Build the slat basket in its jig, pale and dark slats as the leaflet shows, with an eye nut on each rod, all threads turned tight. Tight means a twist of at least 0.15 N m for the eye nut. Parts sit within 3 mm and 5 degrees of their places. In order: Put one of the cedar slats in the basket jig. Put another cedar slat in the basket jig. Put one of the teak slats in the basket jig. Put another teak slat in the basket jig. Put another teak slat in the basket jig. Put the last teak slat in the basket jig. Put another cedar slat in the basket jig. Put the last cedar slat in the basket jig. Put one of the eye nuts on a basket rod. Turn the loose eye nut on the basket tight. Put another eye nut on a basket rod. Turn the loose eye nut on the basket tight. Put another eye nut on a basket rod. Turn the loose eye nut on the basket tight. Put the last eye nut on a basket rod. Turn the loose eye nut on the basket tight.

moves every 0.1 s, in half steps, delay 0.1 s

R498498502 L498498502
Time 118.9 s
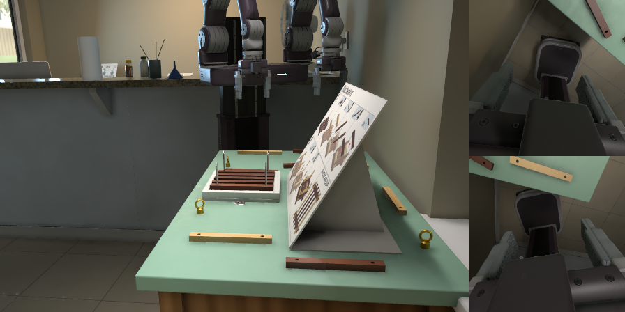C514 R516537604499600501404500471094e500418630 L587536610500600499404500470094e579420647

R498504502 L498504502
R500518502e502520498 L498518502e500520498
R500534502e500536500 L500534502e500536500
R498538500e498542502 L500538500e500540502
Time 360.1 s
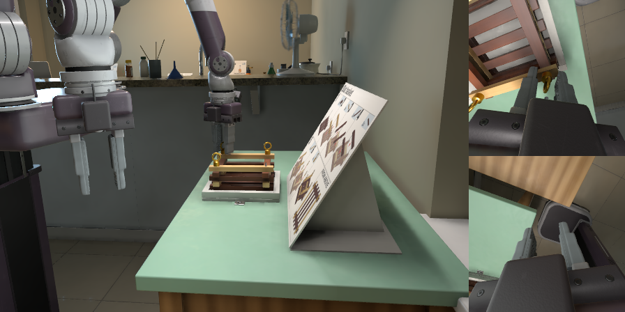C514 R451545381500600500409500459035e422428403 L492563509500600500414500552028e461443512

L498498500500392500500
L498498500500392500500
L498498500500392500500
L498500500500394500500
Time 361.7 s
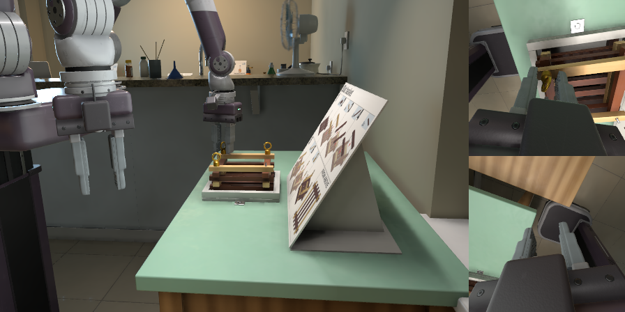C514 R451545381500600500409500459035e422428403 L492563509499600500597501476028e461443512

L498498500500394498500
L498500502500392498500
L498500502502392500500
L498498500502392500500
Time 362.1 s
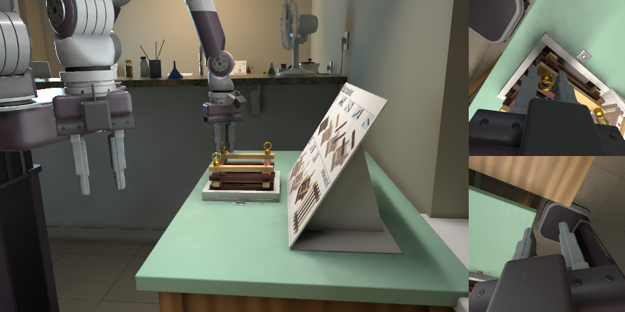C514 R451545381500600500409500459035e422428403 L492563510500600500588500547028e461443512

L498498500500392500500
L498498500500400500500
L498498500500438500500
L498498500500480500500
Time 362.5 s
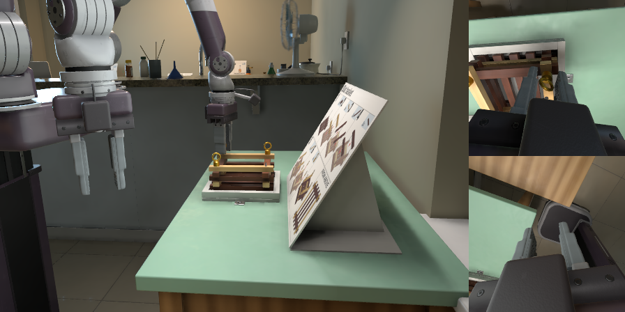C514 R451545381500600500409500459035e422428403 L492563509500600499530501596028e461443512

hold
hold
L498500500500500500472
hold
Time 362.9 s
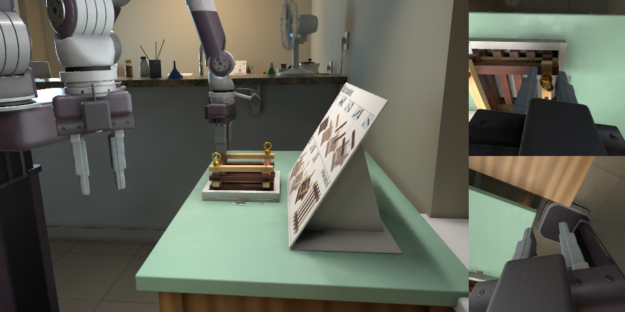C514 R451545381500600500409500459035e422428403 L492563510499600500528501596017e462443512

L498498500
hold
L498498500500526498500
L498498500500570498500
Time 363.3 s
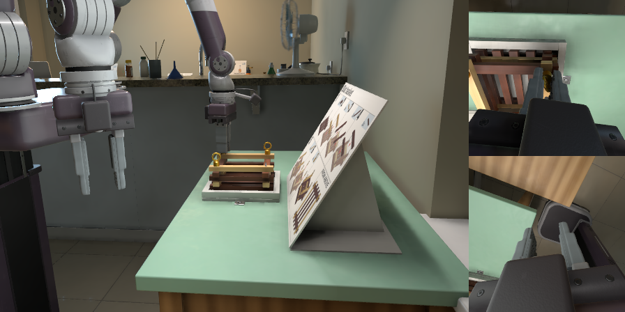C514 R451545381500600500409500459035e422428403 L492563510500600500536501593014e461443512

L498498500500598500500
L498498500500606500500
L498498500500608500500
L498498500498608500500
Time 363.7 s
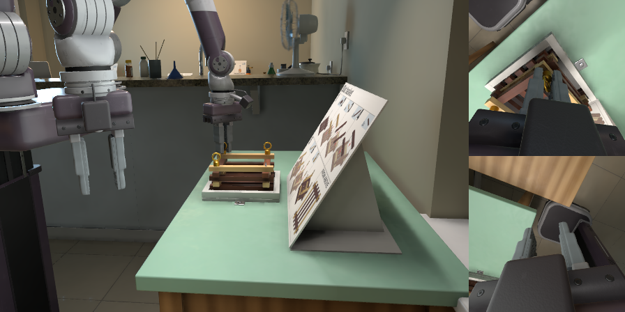C514 R451545381500600500409500459035e422428403 L492563510500600500592500540014e461443512

L498498500498608500500
L498498500498608500500
L498498500498608500500
L500498500498608500500
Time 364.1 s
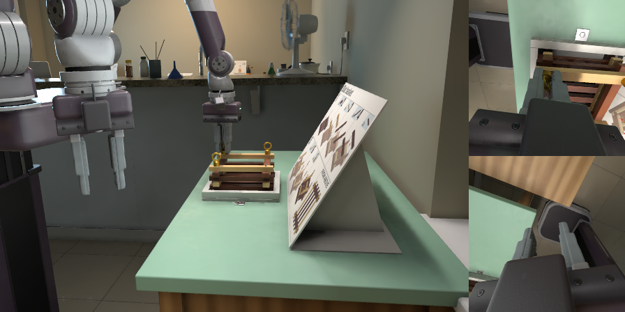C514 R451545381500600500409500459035e422428403 L492563510500600500591500459014e461443512

L500498500498608500500
L498498500498606500500
L498498500500606500500
L498498500500608500500
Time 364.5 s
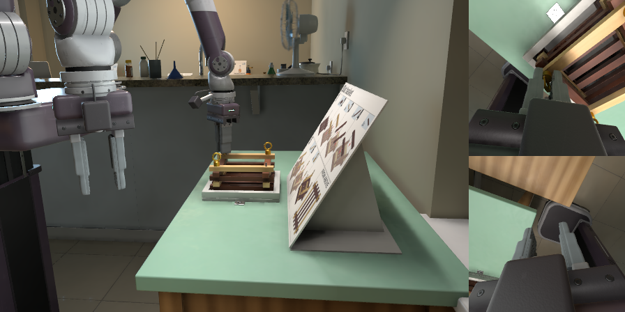C514 R451545381500600500409500459035e422428403 L492563510500600500531500405014e461443512

L498498500498608500500
L498498500498608500500
L498498500498608500500
L498498500498610500500
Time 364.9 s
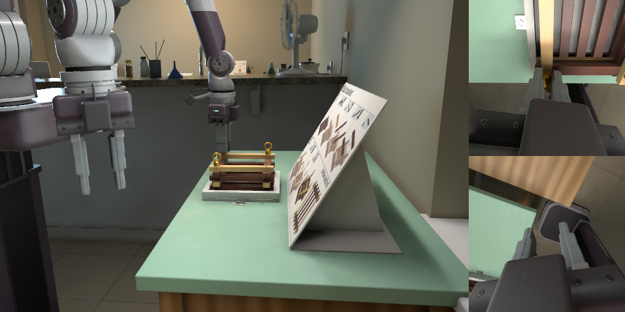C514 R451545381500600500409500459035e422428403 L492563510500600500450500413014e461443512

L498498500498608500500
L498498498498606500500
L498498498498608500500
L496498499498608500500
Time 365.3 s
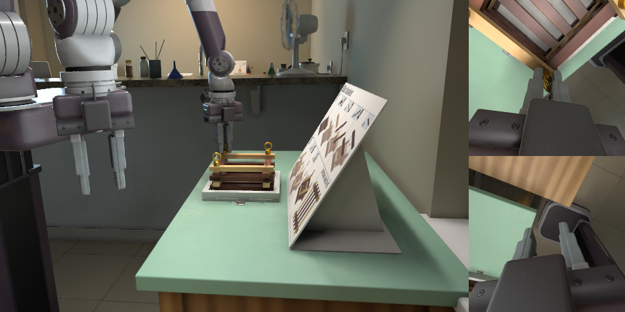C514 R451545381500600499409500459035e422428403 L492563510500600500405500468014e461443512

L496498499500608500500
L496498499500608500500
L496498499498608500500
L496498499498610500500
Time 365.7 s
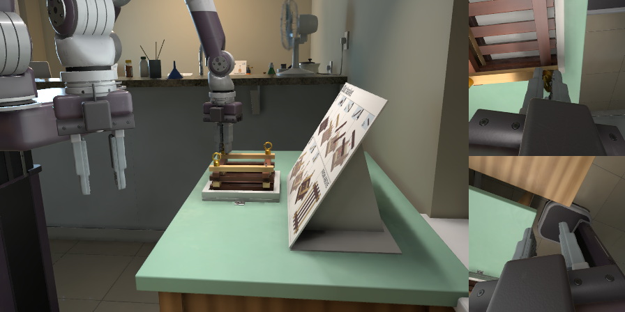C514 R451545381500600500409500459035e422428403 L492563510500600500418500557014e461443512

L496498499498594500500
L498498500500486500500
hold
hold
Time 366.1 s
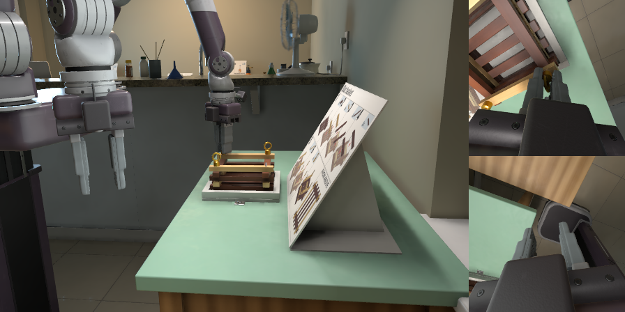C514 R451545381500600500409500459035e422428403 L492563510500600500428500570014e461443512

hold
hold
L498498500500498500522
hold
hold
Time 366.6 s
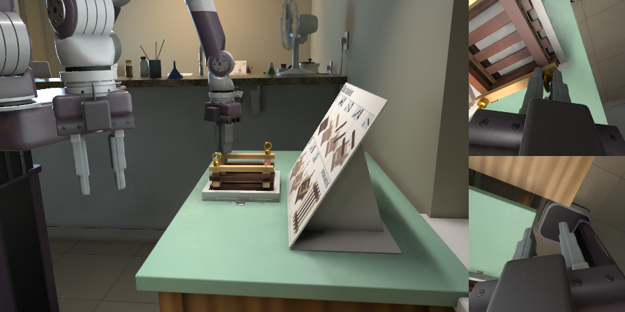C514 R451545381500600500409500459035e422428403 L492563510500600500427500568036e461443512

hold
R498498498 L498496500
R495498485500506500500 L498478500
R491498469500512500500 L498456500
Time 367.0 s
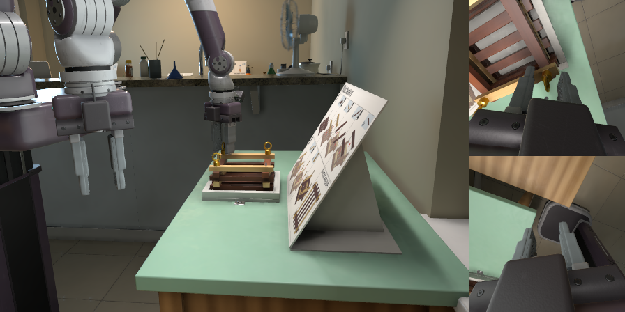C514 R451545380500600500408500461035e422428402 L492561510500600500427500568036e460442512

R490498463500512500500 L498446500
R491498465500512500500 L498448500
R492498471500510500500 L500458500
R493498479498508500500 L500468502
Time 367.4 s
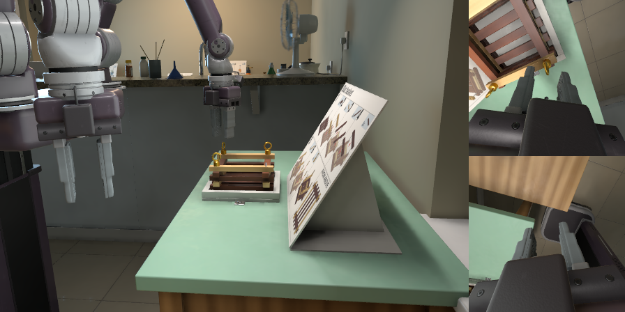C514 R449545372500600501405501469035e422429398 L492550509501600500427501568036e454435513

R496498489 L498482502
hold
hold
hold
hold
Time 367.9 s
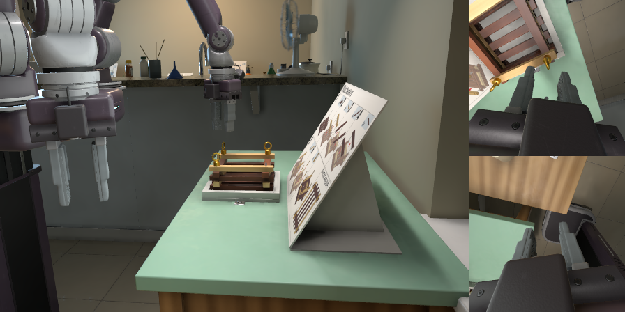C514 R449545370500600500404500471035e422429397 L492548510500600500427500568036e453434513

B501502499
B506507498
B514514495
B522522492
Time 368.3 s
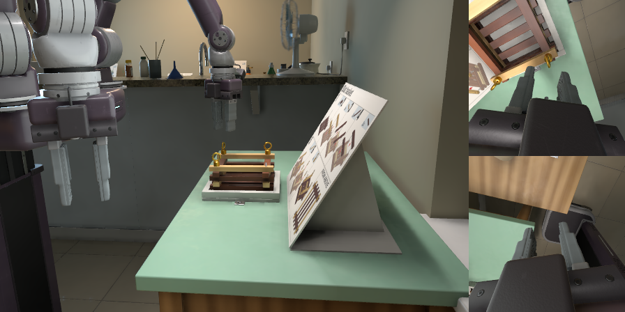C514 R449545371500600500404500471035e423429398 L493548510501600500427500569036e454434514

B528530490
R507498505 B533536487
B538541485
B542544484
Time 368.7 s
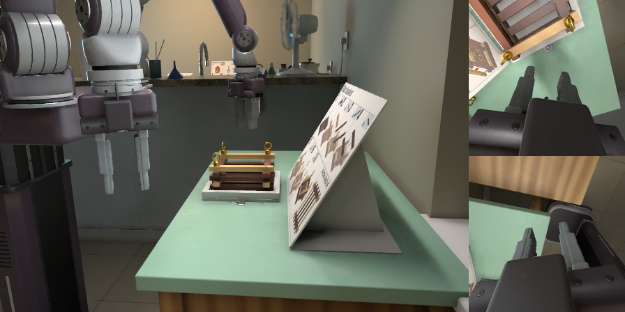C514 R464545383500600499403500475035e438429412 L514548520500600500430500572036e474434526

B544546484
B544546484
B544546483
B542544484
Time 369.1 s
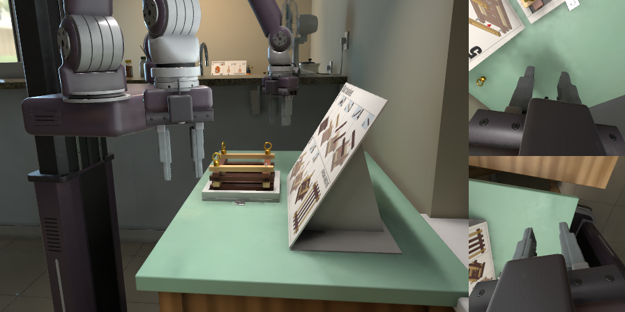C514 R480545395500600499402500480035e453429423 L536548530500600500433500575036e493434535

B539541486
B533536487
B527529489
B521522492
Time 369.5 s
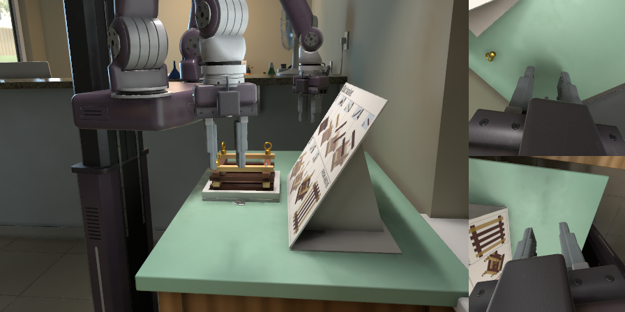C514 R497545407500600499401500484035e473429437 L559548539500600499437500578036e519433548

B514515495
B507507498
hold
hold
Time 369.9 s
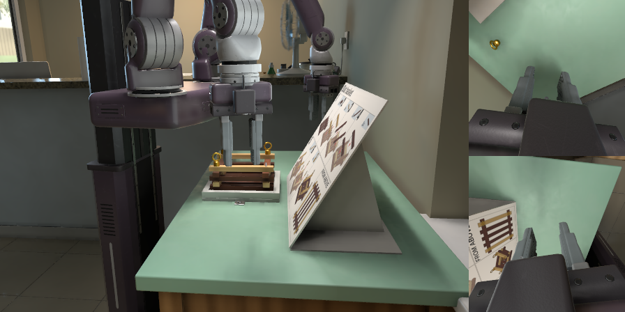C514 R500545409500600499401500485035e477429440 L564548541500600500438500578036e524433550

hold
hold
hold
hold
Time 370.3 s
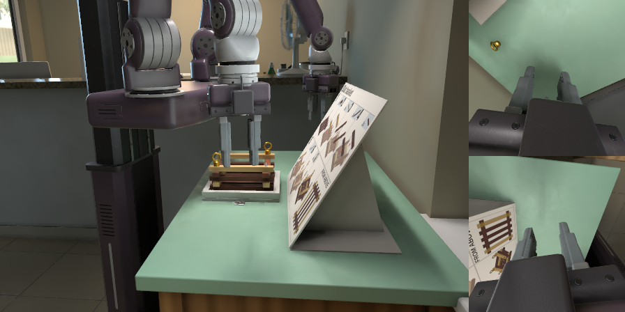C514 R500545409500600499401500485035e477429440 L563548540500600500438500578036e525434549

hold
hold
L517508486500488500500
L539518473500474500500
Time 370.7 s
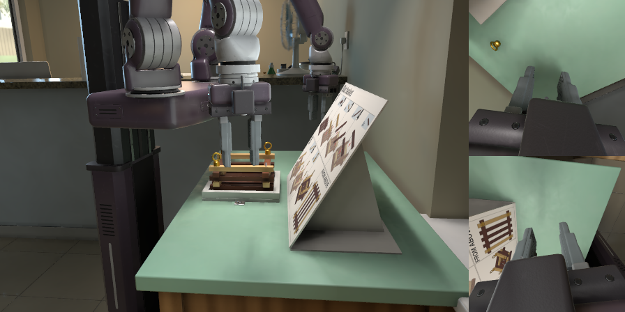C514 R500545409500600499401500485035e477429440 L565549539500600500435500576036e526435549

L550524465500468500500
L549524463500466500500
L551522462500466498500
L549522463500466498500
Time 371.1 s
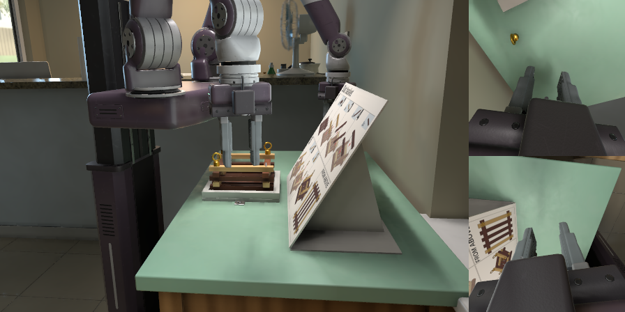C514 R500545409500600499401500485035e477429440 L576554530499600500418499557036e535443543

L546522466500468498500
L543520470500470498500
L534516476500476498500
L525510482498484498500
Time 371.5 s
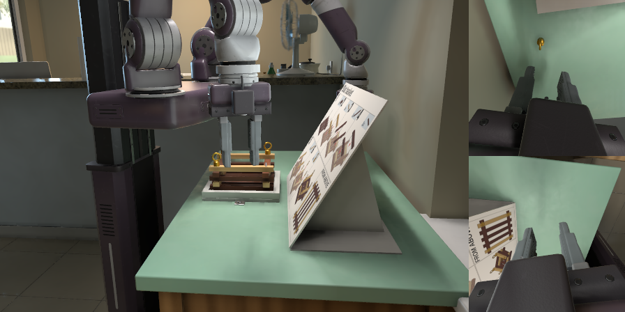C514 R500545409500600499401500485035e477429440 L585559524499600500408499539036e540449540

L512504491498492498500
hold
L498498502500500498500
hold
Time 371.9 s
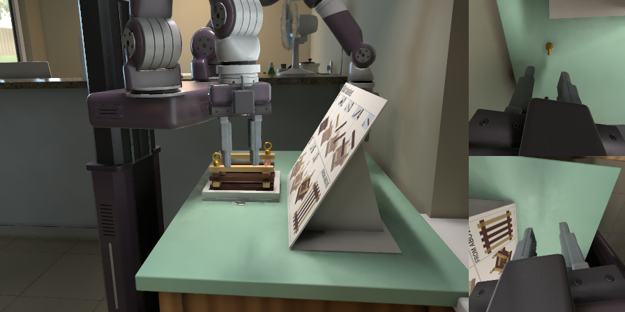C514 R500545409500600499401500485035e477429440 L587560522500600500406500534036e542452538

L498502500
L498524500
L496546501
L496558499
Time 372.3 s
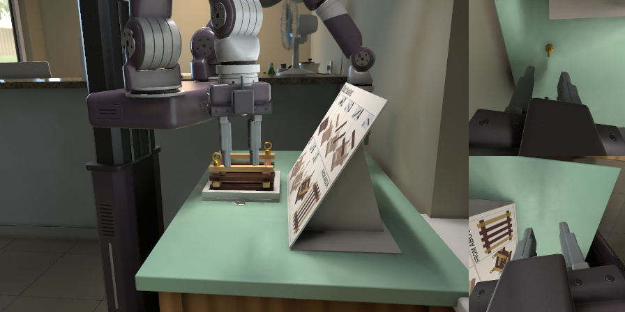C514 R500545409500600500401500485035e477429440 L587565522500600500406500534036e544456538

L493562495
L492558491
L492554490
L494540489
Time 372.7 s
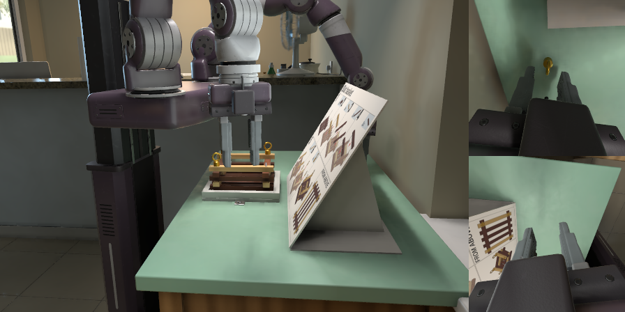C514 R500545409500600499401500485035e477429440 L586579520500600500406500534036e547465535

L496528491
L497514497
hold
hold
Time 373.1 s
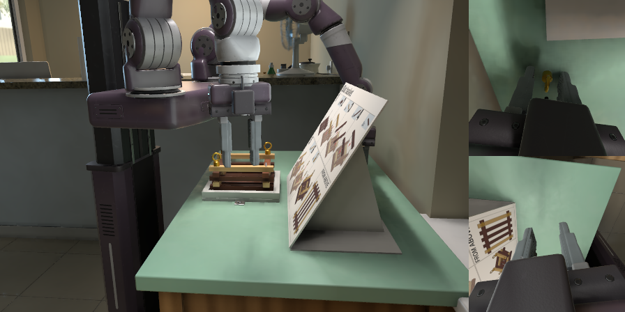C514 R500545409500600500401500485035e477429440 L585583519500600500406500534036e548469534

hold
hold
L498500500500500500465
hold
hold
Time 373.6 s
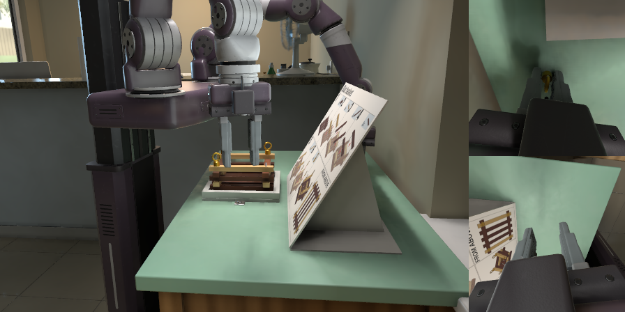C514 R500545409500600500401500485035e477429440 L585583519500600500406500534014e548469534

hold
L499482506
L503456516
L503430524
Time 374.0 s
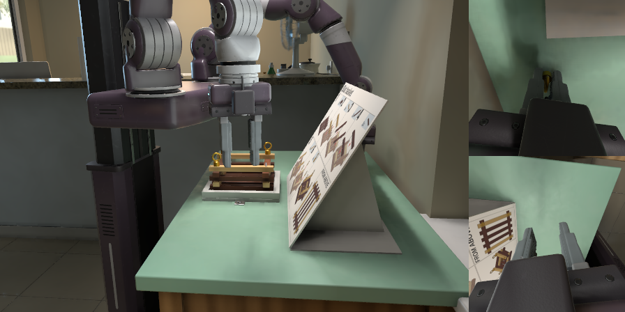C514 R500545409500600500401500485035e477429440 L586579520500600500406500534014e547465535

L496414531
L478412531
L453420528
L429440523
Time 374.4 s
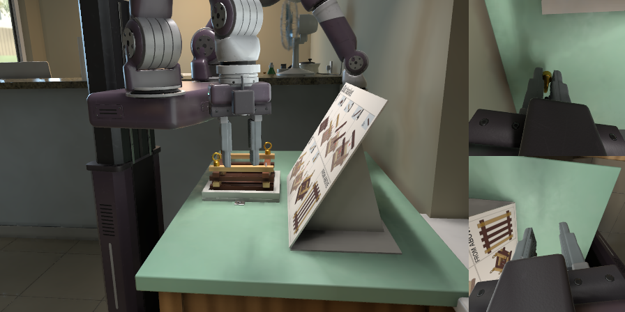C514 R500545409500600500401500485035e477429440 L581560526501600499406501534014e539449540

L409466515
L399484505
L395494498
L397498485
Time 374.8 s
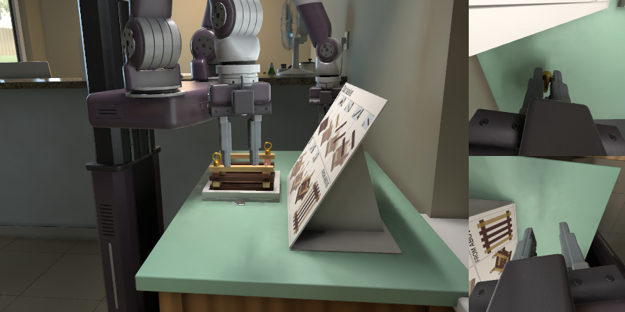C514 R500545409500600500401500485035e477429440 L560556528501600500406501534014e527439541

L404500469
L412500451
L421500435
L435498424
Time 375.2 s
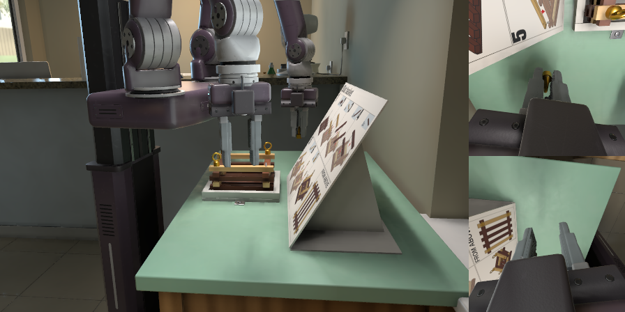C514 R500545409500600499401500485035e477429440 L541556517501600501406501534014e517436534

L445498416
L450500410
L452500410
L455500412
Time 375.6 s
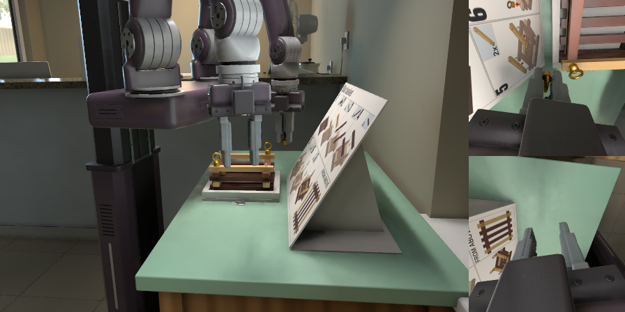C514 R500545409500600499401500485035e477429440 L530556498500600501406500534014e510437523

L455500415498500500500
L459498425
L466498436
L473500449
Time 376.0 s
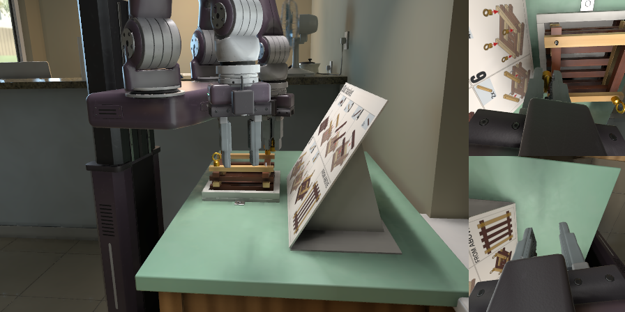C514 R500545409500600499401500485035e477429440 L521556481501600501406500534014e504440514

L480500463
L487498476
hold
hold
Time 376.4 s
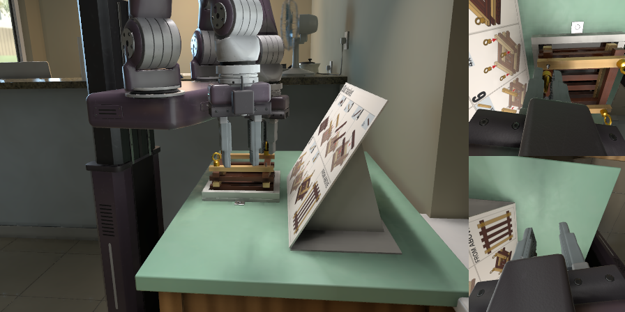C514 R500545409500600500401500485035e477429440 L518556475500600500406500534014e502441511

hold
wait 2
L501500504
hold
hold
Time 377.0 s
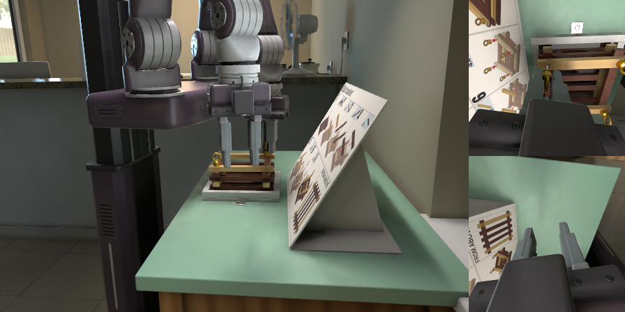C514 R500545409500600500401500485035e477429440 L518556475500600500406500534014e503441511

hold
L493496495
L490496490
L492496493
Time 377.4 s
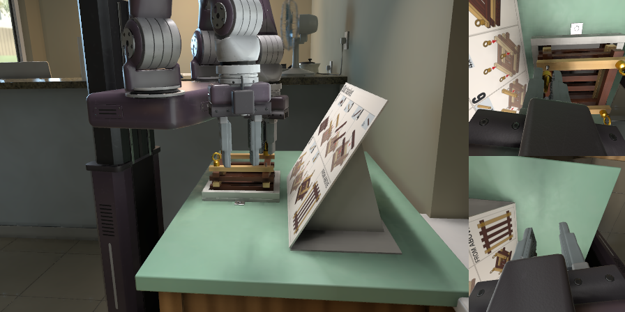C514 R500545409500600500401500485035e477429440 L517556474500600500406500534014e502441511

hold
hold
hold
L499502504
L499504506
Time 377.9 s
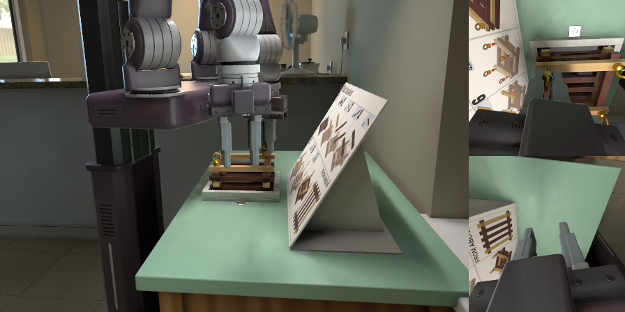C514 R500545409500600500401500485035e477429440 L517556474500600500406500534014e502441511

L502506508
L502506508
L500506508
L500506508
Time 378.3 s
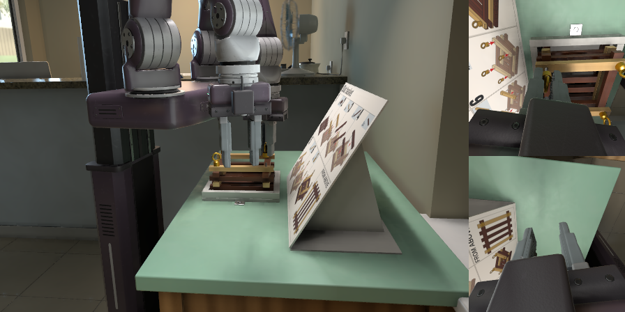C514 R500545409500600500401500485035e477429440 L517557475500600500406500534014e502442510

L502508508
L502508508
L499506506
L498506502
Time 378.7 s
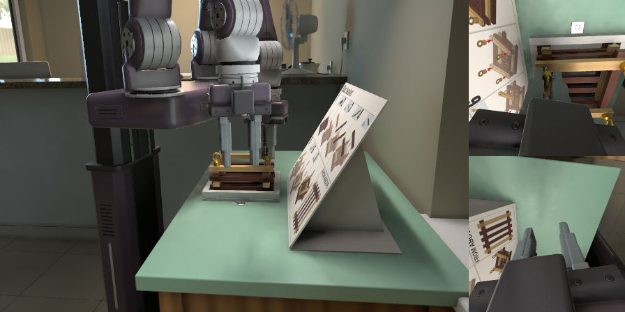C514 R500545409500600500401500485035e477429440 L518559476500600500406500534014e503443510

L498506498
L499506496
L500506498
L498506500
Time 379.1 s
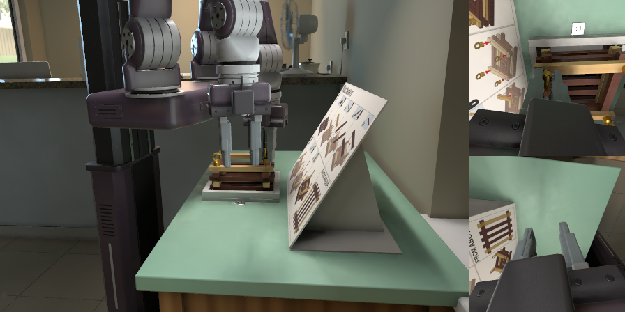C514 R500545409500600500401500485035e477429440 L517561475500600500406500534014e503445509

L498506502
L498506502
L498506502
L498498502
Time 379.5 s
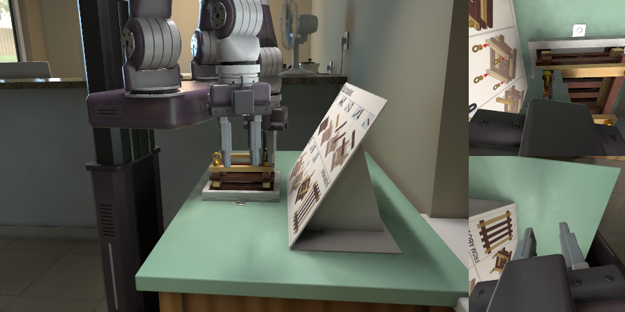C514 R500545409500600500401500485035e477429440 L517563475500600500406500534014e503445508

hold
hold
hold
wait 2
L498498502500542500500
